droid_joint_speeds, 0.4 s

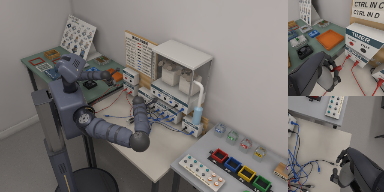R joints 112 63 -106 132 -88 83 -16, 415 -201 1030, 18 60 -78, 0 -79 -61, 9, tips 18 30 106, 18 64 108, 7 43 74, -10 40 66, -22 39 60. L joints 28 60 -33 131 -150 110 -46, 468 343 954, 41 -18 -89, -13 -98 14, 0, tips 18 -36 105, 18 -57 107, 7 -45 62, -10 -43 56, -22 -42 51. Torso joints 702. Base. Camera -143 -1209 2133, 39 69 -61, 88 -48 1

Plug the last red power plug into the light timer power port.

[0.00, 0.00, 0.00, -0.01, 0.00, 0.00, -0.01, 0.90, 0.000, 0.000, 0.000, 0.000, 0.000, 0.000, 0.000, 0.000, 0.000, 0.000, 0.000, 0.000, 0.000, 0.000, 0.000, 0.97, 0.01, -1.06, -0.44, 0.14, 0.21, 0.56, 1.00, -0.006, 0.027, 0.023, -0.006, -0.022, 0.024, 0.000, -0.001, -0.004, 0.000, -0.002, -0.002, -0.001, -0.001, -0.004, 0.000, 0.000, 0.000, 0.000]
